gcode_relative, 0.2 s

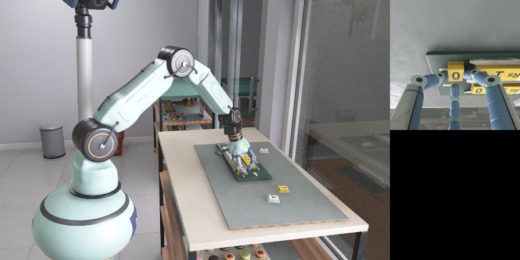R 583 208 43, 31 -1 -95, 52 84 15, 25, tips 0 -21 147, 21 13 147, -14 8 144. Base. Camera 102 -1073 658, 19 93 -31, 98 -20 1

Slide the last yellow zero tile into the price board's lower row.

G91 G1 X0.5 Y9.9 Z-1.2 A0.0 B0.0 C0.0 S10.4
M100 (thumb) 0.0 -3.1 1.3
M100 (index) 2.0 3.5 1.1
